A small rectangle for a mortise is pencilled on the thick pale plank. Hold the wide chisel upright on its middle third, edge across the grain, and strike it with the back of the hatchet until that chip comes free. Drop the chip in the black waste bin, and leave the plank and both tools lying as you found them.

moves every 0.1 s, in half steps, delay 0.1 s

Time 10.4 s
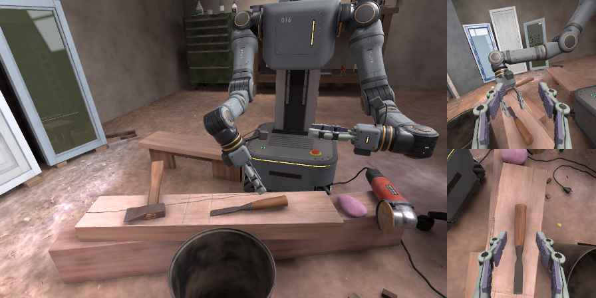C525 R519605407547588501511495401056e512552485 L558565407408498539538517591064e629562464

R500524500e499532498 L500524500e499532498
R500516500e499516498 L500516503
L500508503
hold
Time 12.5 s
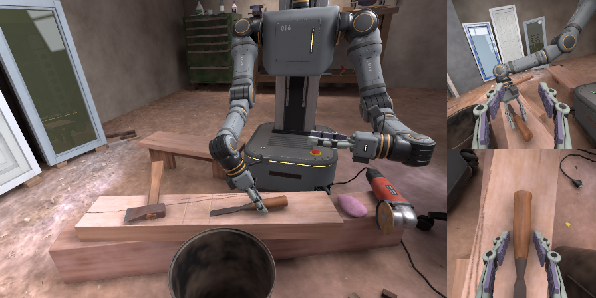C525 R521623407547588501512495401042e512556484 L558568407408498539538517591064e629566464

R500500503500500500464
hold
hold
hold
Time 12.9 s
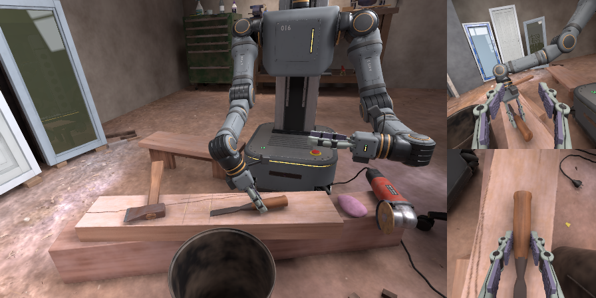C525 R521623407547588501512495401031e512556484 L558568407408498539538517591064e629566464

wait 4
R500480503499500498500
R500458503499502496500
R497426503498504488500
R494408505500504477500
R489404509499506467500
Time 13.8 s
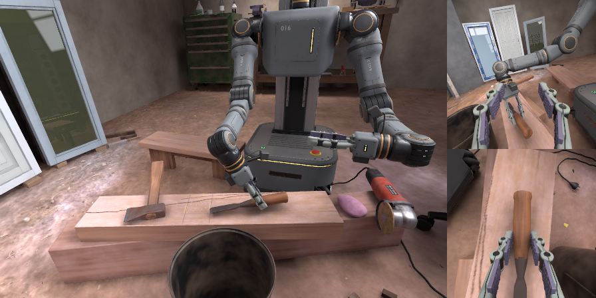C525 R521616407550587500510494401031e511558486 L558568407408498539538517591064e629566464

R488412510499508457500
R484422513499508454500
R486428514500510452500 L498498501500500500496
R486432514500510452500 L484496500501504502500
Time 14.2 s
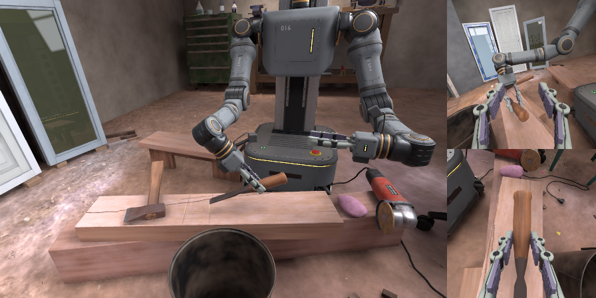C525 R519603409568573497504492400031e504558488 L558568407408498539538517591064e629566464

R484434513498510453500 L467492501501506504500
R483436514498510453500 L447488501502512506500
R483436514498510453500 L434486501503514507500
R483436514500510452500 L427484502503516507500
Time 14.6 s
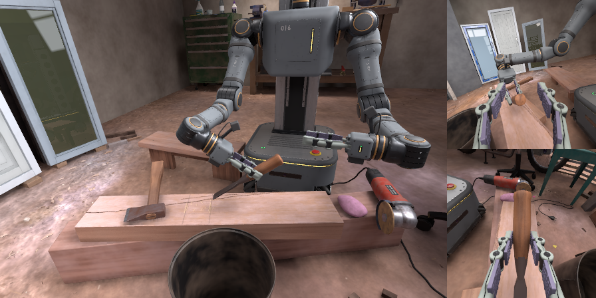C525 R516593411585553492496492400031e497558491 L553567407410496543541517590060e622565461

R483436514500510452500 L424484502505516506500
R484434513500510452500 L423484503505516506500
R483434514498510453500 L424484502505516506500
R483434514498510453500 L424484502503516507500
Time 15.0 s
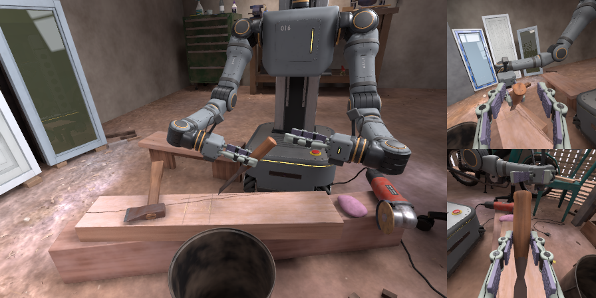C525 R514583413595528487488494401031e493559495 L540565407414490551549516586060e611560455

R483436514498508453500 L426484501503516507500
R484442513498508456500 L434484501502514506500
R486448511499508460500 L446486503503512503500
R491464508 L466490502
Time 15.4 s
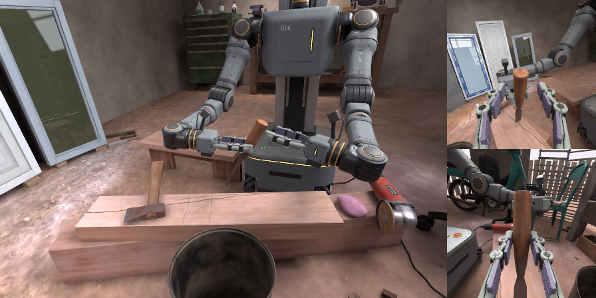C525 R511573415598503482482497402031e490560498 L529563407420485558556516581060e601551447

L481494502
R500490503499500496500 L496498501500500500500
hold
L501496502
